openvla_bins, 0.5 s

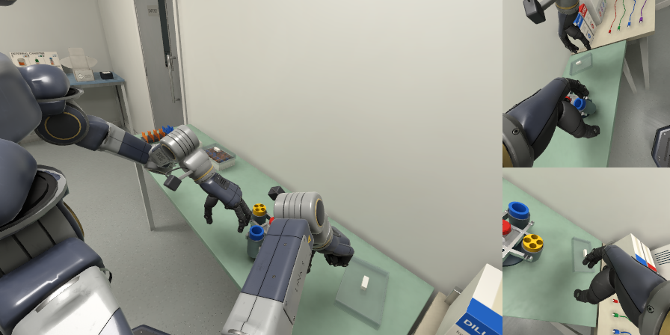R 159 221 553, -6 86 51, 87 -21 44, 56, tips 15 11 125, 24 82 125, 7 83 125, -10 40 66, -22 39 59. L -68 146 626, -5 86 51, -98 -15 14, 71, tips 15 -4 124, 24 -89 125, 7 -90 125, -10 -41 66, -21 -39 59. Base. Camera 657, 5 -86 -51

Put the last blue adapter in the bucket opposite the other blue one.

done
